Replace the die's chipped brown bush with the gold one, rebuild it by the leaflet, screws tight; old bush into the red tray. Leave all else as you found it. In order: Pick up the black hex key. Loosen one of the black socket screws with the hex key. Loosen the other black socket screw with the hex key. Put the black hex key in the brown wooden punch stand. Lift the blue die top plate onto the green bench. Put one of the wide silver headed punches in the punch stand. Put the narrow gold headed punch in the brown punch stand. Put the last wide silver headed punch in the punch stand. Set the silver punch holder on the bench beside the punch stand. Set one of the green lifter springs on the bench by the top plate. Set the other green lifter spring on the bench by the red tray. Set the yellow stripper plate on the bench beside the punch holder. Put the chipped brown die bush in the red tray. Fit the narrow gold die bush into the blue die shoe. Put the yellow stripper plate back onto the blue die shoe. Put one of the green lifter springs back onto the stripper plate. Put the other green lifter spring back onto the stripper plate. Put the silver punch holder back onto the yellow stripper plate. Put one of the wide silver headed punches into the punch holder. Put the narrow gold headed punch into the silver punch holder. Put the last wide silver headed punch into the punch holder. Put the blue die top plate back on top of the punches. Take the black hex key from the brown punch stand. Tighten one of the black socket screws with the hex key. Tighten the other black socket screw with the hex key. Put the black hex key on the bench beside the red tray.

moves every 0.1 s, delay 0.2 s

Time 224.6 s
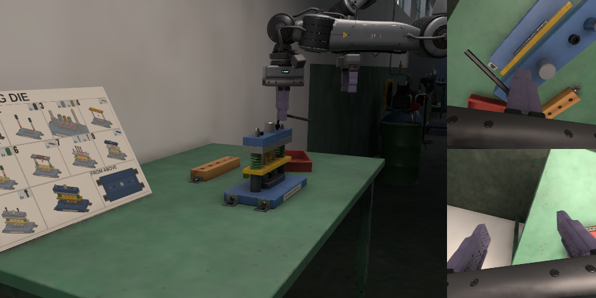C510 R611516655500600500497500400094e639421717 L534527522500600500400500491000e621477518

L505500519
L501500517
L497500514
L496500511
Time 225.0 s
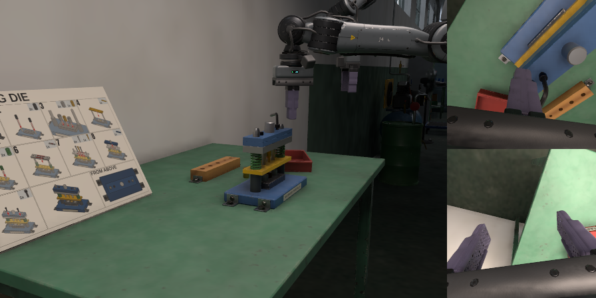C510 R611516655500600500497500400094e639421718 L540527530500600500400500492000e629480521

L495500509
L495499507
hold
hold
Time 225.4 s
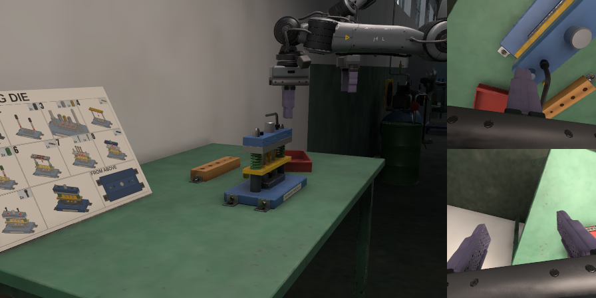C510 R611516655500600500497500400094e639421718 L538527535500600500400500491000e627479522

L500501500
hold
hold
hold
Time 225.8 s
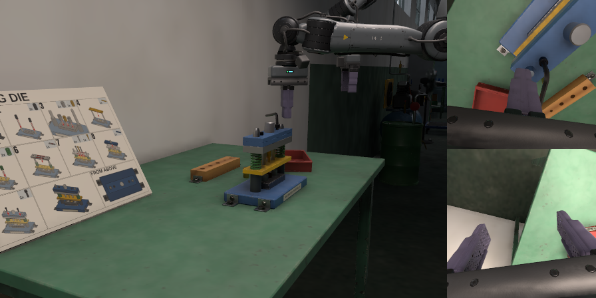C510 R611516655500600500497500400094e639421717 L537527535500600500400500492000e626478522

L500488500
L499477500499499500522
L491478497495496500500
L484487493491493499500
L484501492490493498500
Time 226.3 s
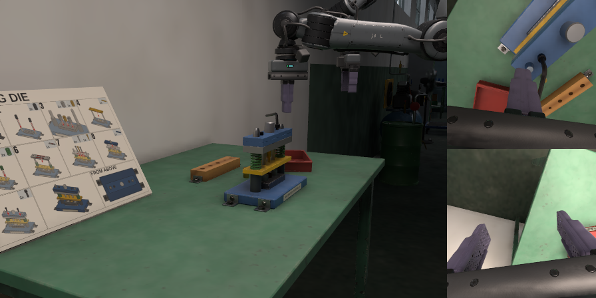C510 R611516655500600500497500400094e639421717 L537522535500600499400500491000e625478523

L488513494491494498500
L494519497495496499500
L498517498
L500510500
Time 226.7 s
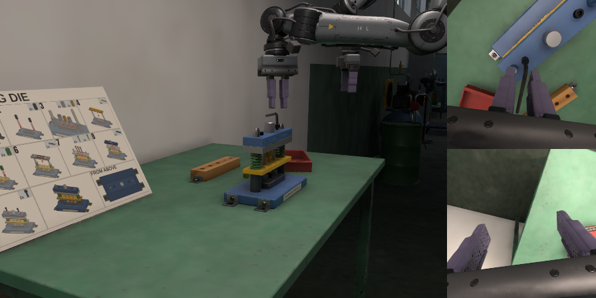C510 R611516655500600500497500400094e639421717 L531522533503599486402500481022e616474518

L500503500
L500500500
L500500500500500500478
hold
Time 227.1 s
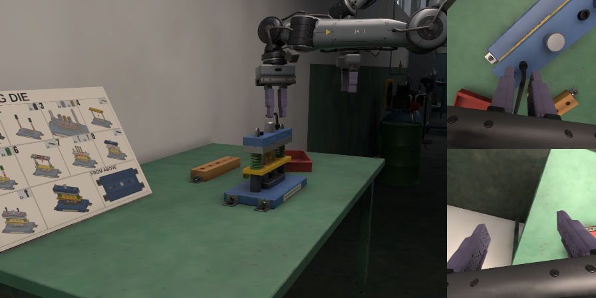C510 R611516655500600500497500400094e639421718 L531527532503599485402500480022e616474517

hold
hold
hold
hold
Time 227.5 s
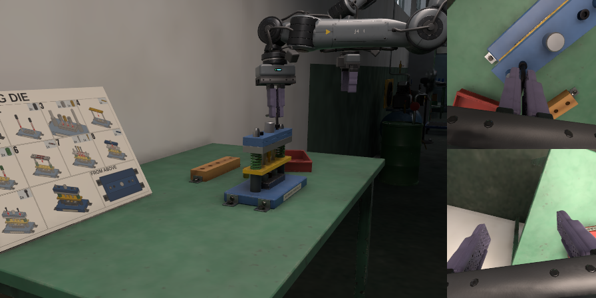C510 R611516655500600500497500400094e639421717 L530527532503599485402500480006e616474517

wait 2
L500499499509500502500
L501498497516500503500
L502495498511500502500
L500491499503500501500
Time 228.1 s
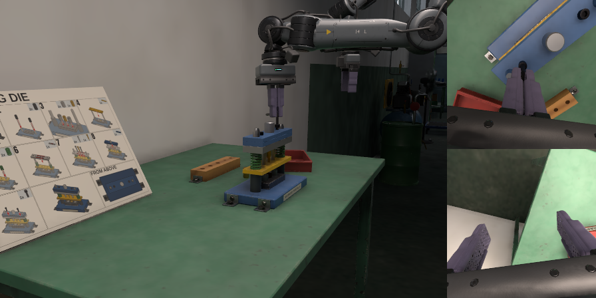C510 R611516655500600500497500400094e639421718 L530526532502599490402500480005e617475518

L500493499
L500497500
hold
hold
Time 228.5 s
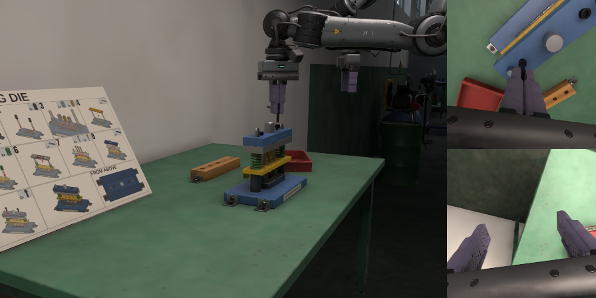C510 R611516655500600500497500400094e639421717 L531524531500600500402500480005e620476521

L497493494500501500500
L493488486500502500500
L486488475500504500500
L482492466500505500500
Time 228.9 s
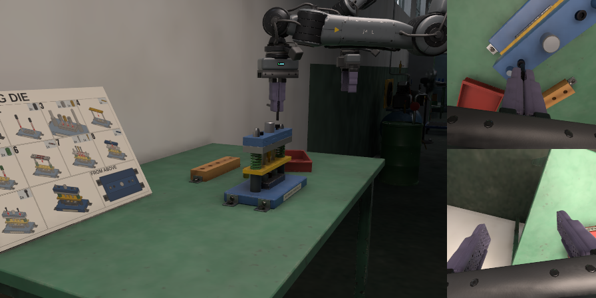C510 R611516655500600500497500400094e639421717 L530522530500600500402500481005e619476521

L480495462500505500500
L480498463500504500500
L484502471500504501500
L490504480500503501500
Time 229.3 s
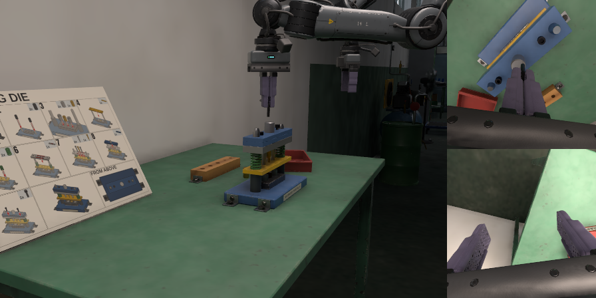C510 R611516655500600500497500400094e639421718 L522519515500600500401500488005e612472517

L496504490
L498501497
hold
hold
